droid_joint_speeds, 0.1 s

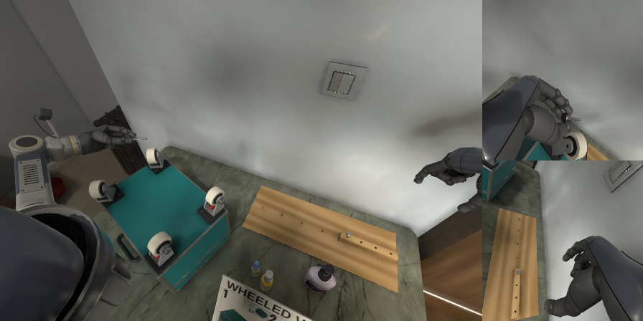R joints 61 75 -58 87 94 -90 -34, 499 -276 362, 0 0 -100, 55 84 0, 48, tips 15 4 124, 15 90 125, 6 44 74, -10 40 66, -21 39 59. L joints 83 52 -37 51 99 -85 10, 458 542 289, 39 -89 -24, -86 -45 23, 6, tips 15 -34 124, 24 -55 125, 5 -56 125, -10 -43 56, -22 -42 51. Torso joints 630. Base. Camera 107 29 740, 63 24 -74, 36 -93 0

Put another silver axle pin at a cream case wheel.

[0.00, 0.00, 0.00, 0.00, 0.00, 0.00, 0.00, 0.50, 0.000, 0.000, 0.000, 0.000, 0.000, 0.000, 0.000, 0.000, 0.000, 0.000, 0.000, 0.000, 0.000, 0.000, 0.000, 0.04, 0.06, 0.10, -0.28, 0.03, -0.05, -0.01, 1.00, 0.000, 0.000, 0.000, 0.000, 0.000, 0.000, 0.000, 0.000, 0.000, 0.000, 0.000, 0.000, 0.000, 0.000, 0.000, 0.000, 0.000, 0.000, 0.00]
